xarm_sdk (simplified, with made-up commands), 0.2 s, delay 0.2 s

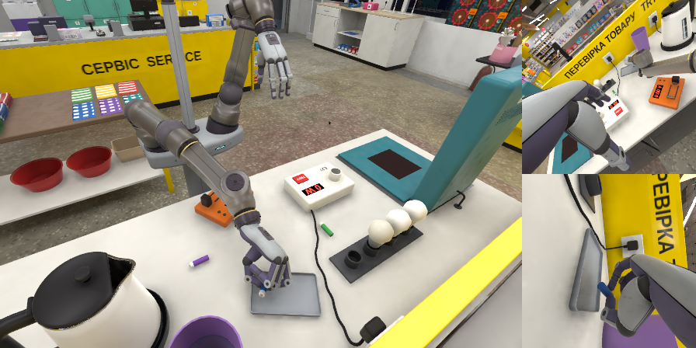R 877 -165 38, 48 -53 -70, 84 50 19, 0, tips 17 38 113, 24 63 114, 6 33 86, -11 29 76. L 444 132 306, 0 0 -100, -99 14 0, 106, tips 17 12 136, 28 -115 137, 5 -116 138, -18 -116 134. Camera 1084 -318 600, -63 43 -64, 54 84 2
right.set_servo_cartesian([876.8, -164.7, 37.8, 164.6, 43.7, 110.1])
right.set_gripper_position(0)
right.move_thumb(16.9, 38.3, 113.1)
right.move_index(24.1, 63.0, 114.5)
right.move_middle(5.5, 32.6, 86.3)
right.move_ring(-11.0, 28.8, 76.4)
left.set_servo_cartesian([444.5, 132.0, 305.8, -180.0, 0.0, -98.1])
left.set_gripper_position(850)
left.move_thumb(16.5, 12.1, 135.8)
left.move_index(28.4, -114.9, 137.3)
left.move_middle(5.5, -115.6, 137.8)
left.move_ring(-17.6, -116.0, 133.8)

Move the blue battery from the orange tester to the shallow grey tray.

right.set_servo_cartesian([877.4, -162.1, 12.7, 164.0, 43.7, 109.7])
right.move_thumb(16.6, 40.2, 111.2)
right.move_index(24.2, 60.1, 113.0)
right.move_middle(5.5, 33.4, 87.7)
right.move_ring(-11.0, 28.8, 77.0)
left.set_servo_cartesian([444.4, 131.9, 305.8, -180.0, -0.1, -98.1])
